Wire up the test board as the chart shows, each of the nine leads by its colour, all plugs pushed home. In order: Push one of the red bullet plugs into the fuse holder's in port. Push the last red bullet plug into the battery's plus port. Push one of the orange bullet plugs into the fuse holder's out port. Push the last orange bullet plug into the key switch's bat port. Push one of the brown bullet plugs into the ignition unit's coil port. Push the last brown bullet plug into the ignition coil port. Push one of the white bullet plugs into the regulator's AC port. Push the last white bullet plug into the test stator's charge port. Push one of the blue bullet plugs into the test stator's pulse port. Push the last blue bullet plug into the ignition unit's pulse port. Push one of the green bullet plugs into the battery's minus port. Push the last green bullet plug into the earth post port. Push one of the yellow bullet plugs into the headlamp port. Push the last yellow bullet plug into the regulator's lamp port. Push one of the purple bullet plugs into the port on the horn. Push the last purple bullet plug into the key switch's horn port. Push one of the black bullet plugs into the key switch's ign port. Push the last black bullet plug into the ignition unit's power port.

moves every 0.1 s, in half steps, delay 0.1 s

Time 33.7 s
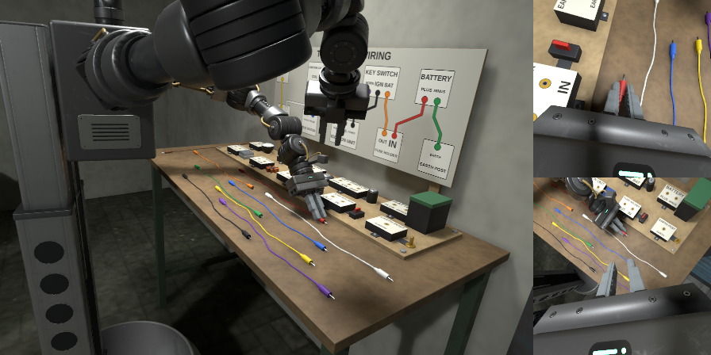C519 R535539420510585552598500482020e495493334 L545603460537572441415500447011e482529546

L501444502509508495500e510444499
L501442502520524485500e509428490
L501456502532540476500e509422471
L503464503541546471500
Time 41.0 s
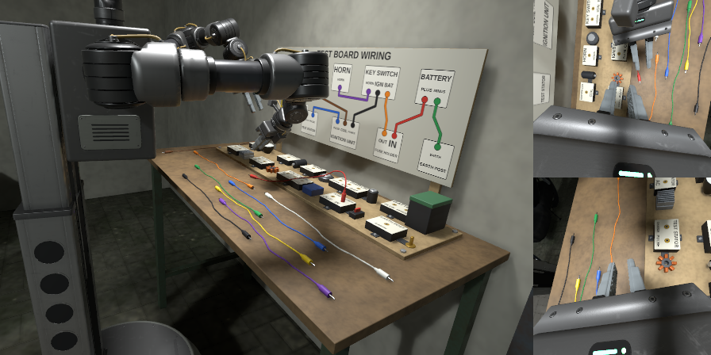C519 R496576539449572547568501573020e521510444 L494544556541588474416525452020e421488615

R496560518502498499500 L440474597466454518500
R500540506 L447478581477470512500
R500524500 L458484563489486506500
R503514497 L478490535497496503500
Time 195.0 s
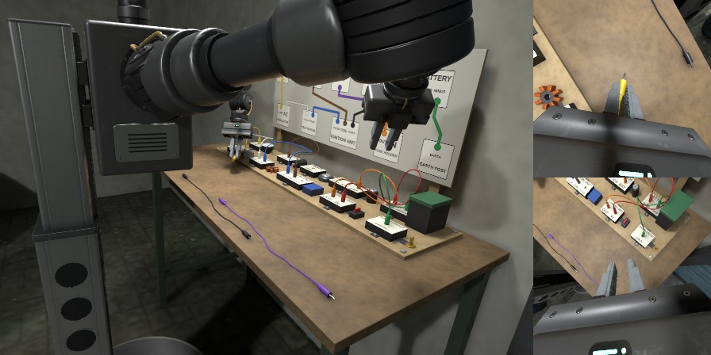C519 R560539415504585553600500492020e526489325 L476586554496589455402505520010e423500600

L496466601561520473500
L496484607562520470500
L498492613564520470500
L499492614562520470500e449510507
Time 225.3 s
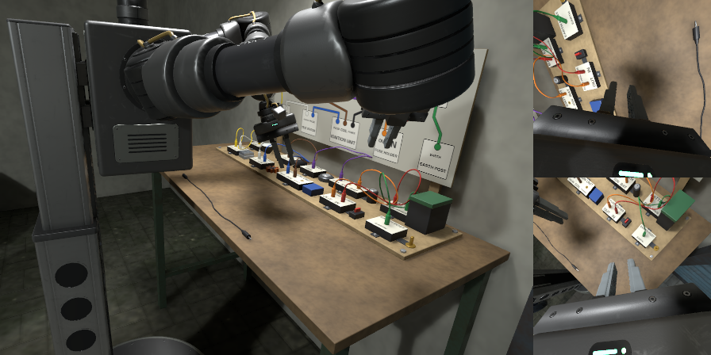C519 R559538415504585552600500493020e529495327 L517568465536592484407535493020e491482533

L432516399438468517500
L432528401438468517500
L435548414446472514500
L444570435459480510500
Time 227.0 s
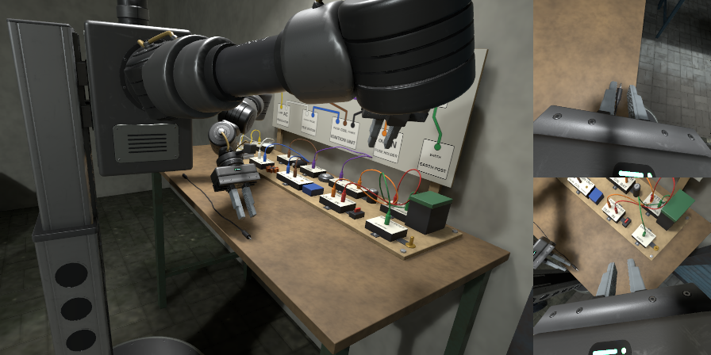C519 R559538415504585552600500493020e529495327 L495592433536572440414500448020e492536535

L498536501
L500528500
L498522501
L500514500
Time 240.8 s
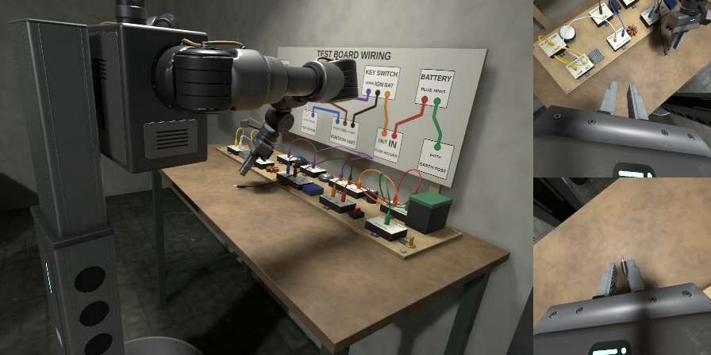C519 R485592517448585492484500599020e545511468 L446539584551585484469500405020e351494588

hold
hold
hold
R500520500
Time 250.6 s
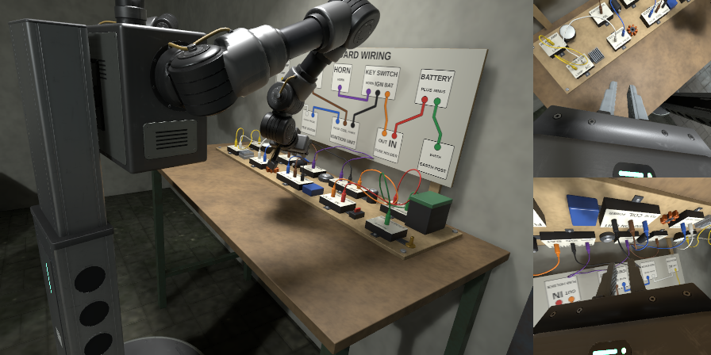C519 R533569511540551576412499547020e545475455 L446539585551585484469500405020e351493588

R542426530504530530500e510460444
R535442509507542544500e509474452
R532456493506546549500e509476452
R531464479506546549500
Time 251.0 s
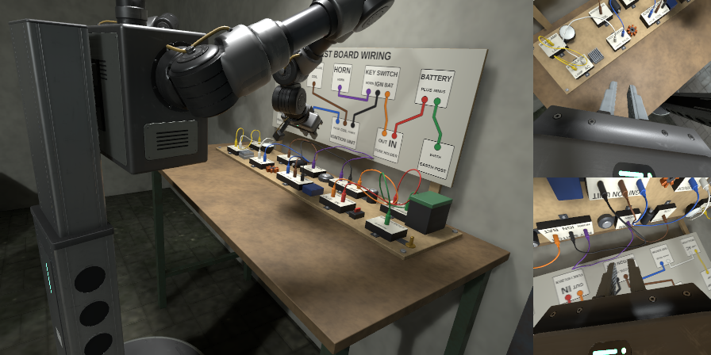C519 R540556517542556571421484559020e548467444 L447539584551585484469500405020e351493588

R530472464506546549500
R529476454509546550500
R529482448509546550500
R527488442507546551500
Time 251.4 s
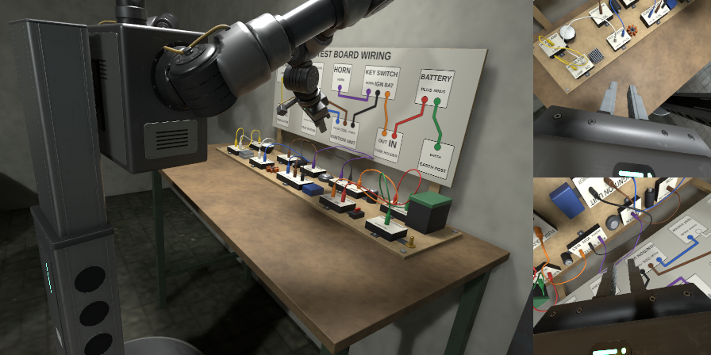C519 R548548511541570558462455581020e550462431 L446539584551585484469500405020e351493588

R525488438506546549500
R520490436506546549500e511500416
R515490432506546549500e509504410
R512488428507546551500e508512406
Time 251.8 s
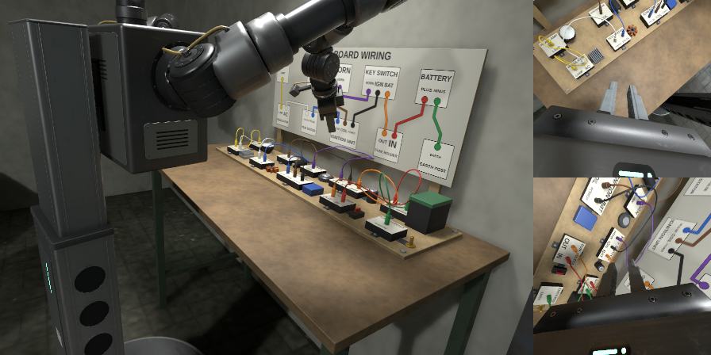C519 R553545498532581549509446584020e554461413 L446539584551585484469500405020e351493588

R507488428507546551500e507518403
R503490427506544549500e504524406
R499492429506544549500e500530407
R500490432507546551500e497534410
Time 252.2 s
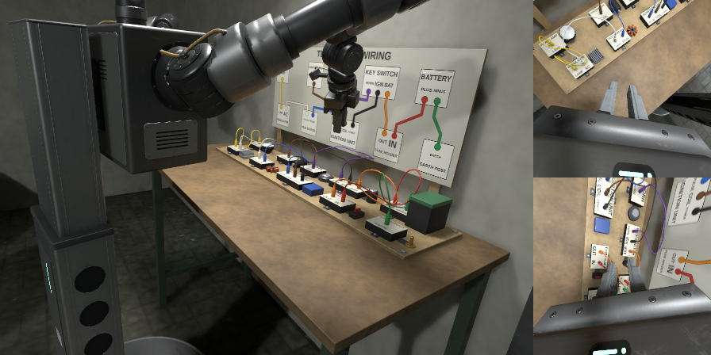C519 R555543485518587546549452573020e555465393 L446539584551585484469500405020e351493588

R503490440507546551500e501548415
R508490444507546551500e503560421
R514492449506544549500
R521492451506540542500
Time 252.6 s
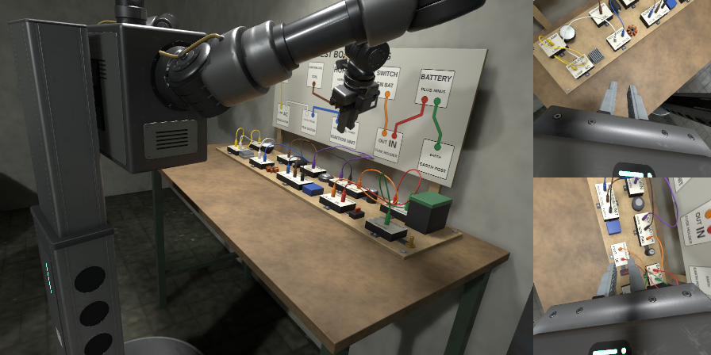C519 R555541471501588547584474548020e556475375 L446539584551585484469500405020e351493588

R524490452504530530500
R522490459503518520500
R512494479501508510500
hold
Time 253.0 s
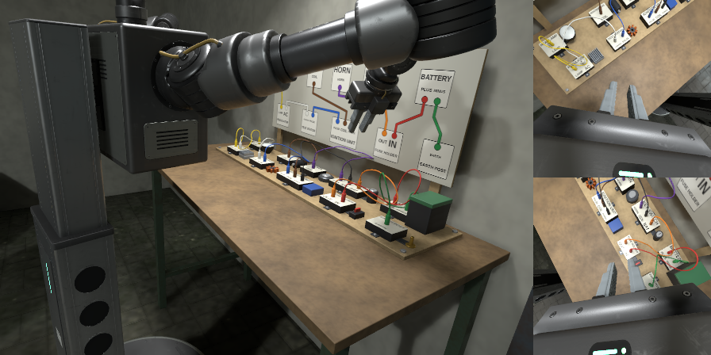C519 R560539460490585551597498524020e554484363 L447539584551585484469500405020e351493588

hold
R500502500
hold
R499500498
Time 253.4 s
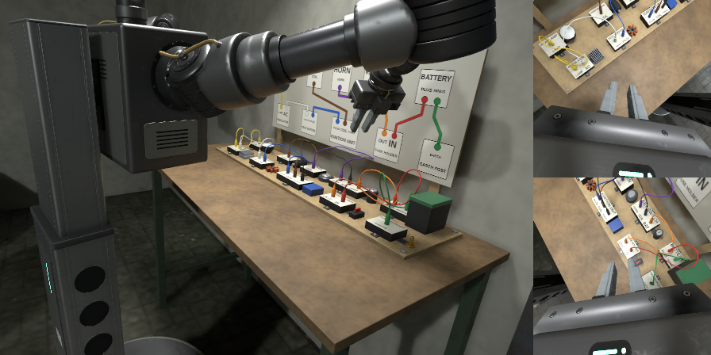C519 R561539459488585552598500522020e554484362 L446539585551585484469500405020e351492588

hold
hold
hold
hold
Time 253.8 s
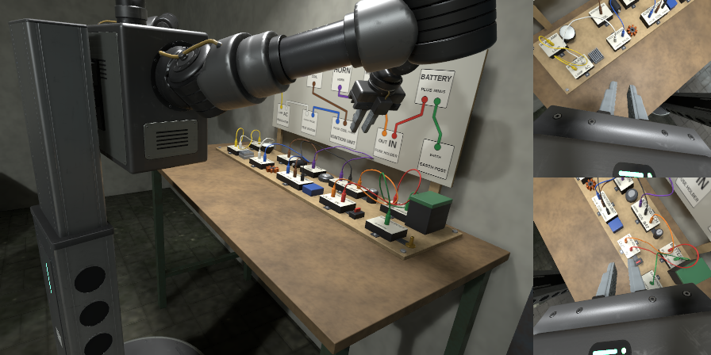C519 R561539459488585552598500522020e553484362 L446539584551585484469500405020e351492588

hold
hold
hold
hold
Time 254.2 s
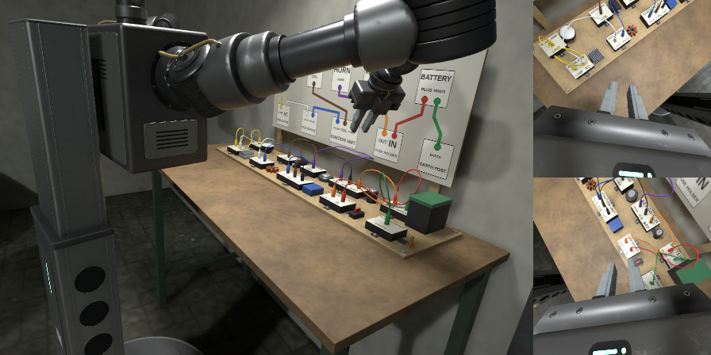C519 R561539459488585552598500522020e553484362 L446539584551585484469500405020e351492588

hold
hold
hold
hold
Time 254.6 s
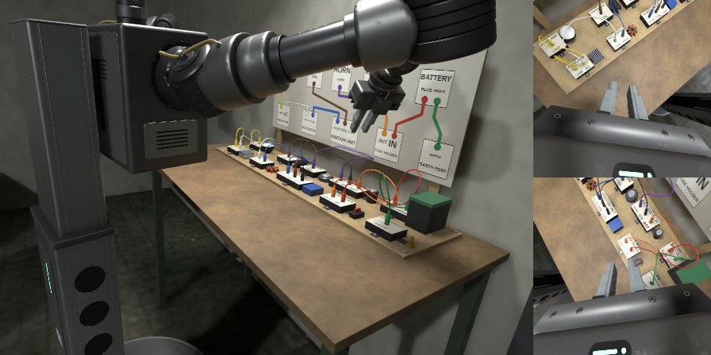C519 R561539459488585552598500522020e553484362 L446539584551585484469500405020e351492588

done
